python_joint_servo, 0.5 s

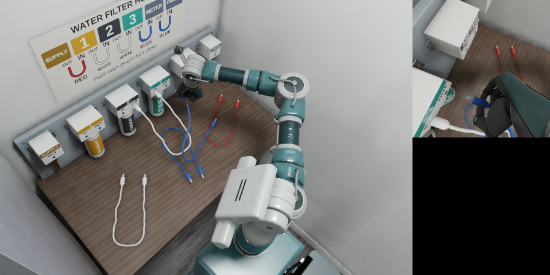R joints 111 56 -115 88 -92 77 -46, 616 -310 964, 31 46 -83, -6 -86 -50, 2, tips 18 34 106, 18 57 107, 7 45 62, -10 43 56, -22 42 50. Torso joints 641. Base. Camera 29 258 1916, 34 -45 -83, -71 -70 9
arm.servo_j([1.941, 0.981, -1.999, 1.530, -1.609, 1.347, -0.811])
arm.gripper.move(0.002)
arm.move_thumb(0.018, 0.034, 0.106)
arm.move_index(0.018, 0.057, 0.107)
arm.move_middle(0.007, 0.045, 0.062)
arm.move_ring(-0.010, 0.043, 0.056)
arm.move_little(-0.022, 0.042, 0.050)
torso.move(0.641)
base.move(0.000, 0.000, 0.000)

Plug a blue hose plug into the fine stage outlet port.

arm.servo_j([1.924, 0.955, -1.996, 1.509, -1.611, 1.334, -0.807])
arm.gripper.move(0.000)
arm.move_thumb(0.020, 0.042, 0.103)
arm.move_index(0.020, 0.049, 0.104)
arm.move_ring(-0.010, 0.043, 0.055)
arm.move_little(-0.021, 0.041, 0.051)
